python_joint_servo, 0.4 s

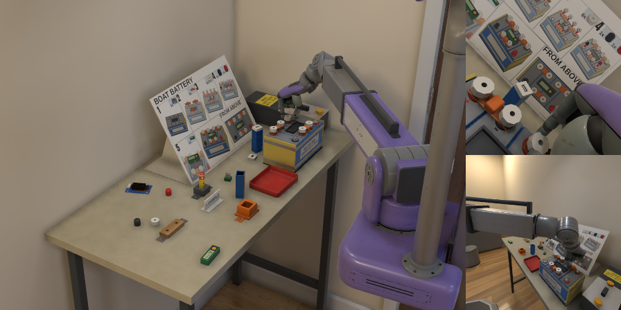R joints 54 88 201 32 -70 -63, 559 -533 127, 0 0 -100, 100 4 0, 2, tips 15 31 122, 16 63 122, 7 33 80, -8 30 73, -17 31 64. Torso joints 697. Base. Camera -219 1504 1245, 37 -78 -50, -90 -44 0
arm.servo_j([0.946, 1.544, 0.201, 0.565, -1.214, -1.103])
arm.gripper.move(0.002)
arm.move_thumb(0.015, 0.031, 0.122)
arm.move_index(0.016, 0.063, 0.122)
arm.move_middle(0.007, 0.033, 0.080)
arm.move_ring(-0.008, 0.030, 0.073)
arm.move_little(-0.017, 0.031, 0.064)
torso.move(0.697)
base.move(0.000, 0.000, 0.000)

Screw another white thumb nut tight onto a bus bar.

arm.servo_j([0.906, 1.542, 0.166, 0.386, -1.007, -0.675])
arm.gripper.move(0.000)
arm.move_thumb(0.020, 0.059, 0.109)
arm.move_index(0.021, 0.035, 0.113)
arm.move_middle(0.007, 0.032, 0.074)
arm.move_ring(-0.008, 0.028, 0.067)
arm.move_little(-0.016, 0.031, 0.059)
